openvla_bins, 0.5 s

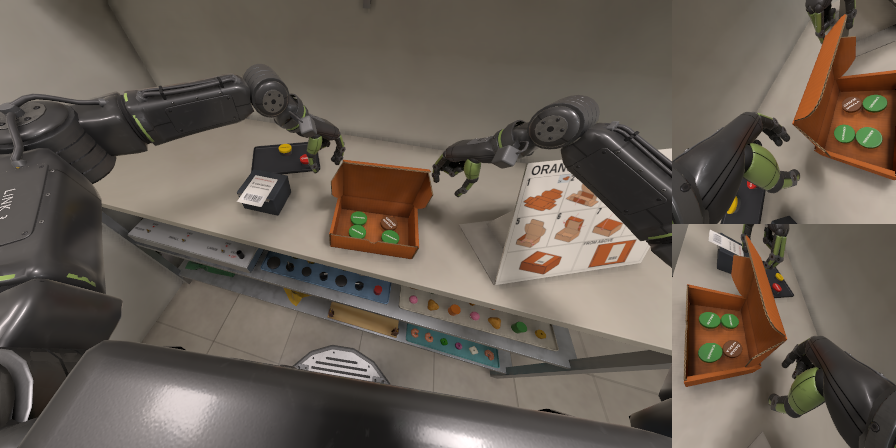R 271 -96 543, 2 60 80, -62 -62 48, 29, tips 15 16 125, 15 77 125, 6 43 74, -10 40 67, -21 39 60. L -26 -156 575, 1 59 81, -80 48 -34, 46, tips 15 -17 125, 24 -77 125, 7 -78 125, -10 -40 66, -21 -39 59. Base. Head 8 54. Camera 1412, 0 -59 -81

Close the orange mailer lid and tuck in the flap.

125 120 132 127 127 125 76 128 128 128 128 128 128 128 128 128 128 128 128 128 128 128 128 128 127 128 128 128 121 128 128 128 128 128 128 128 128 128 128 128 128 128 128 128 128 128 128 128 128
